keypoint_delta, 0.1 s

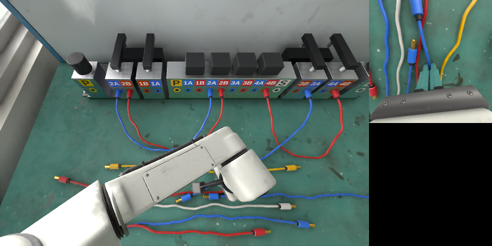R 118 531 22, 0 100 0, -41 0 91, 6. Base. Head 0 67. Camera 543, 0 92 39, 100 0 0

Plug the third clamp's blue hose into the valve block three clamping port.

R499499500502501496498501504 B500500500
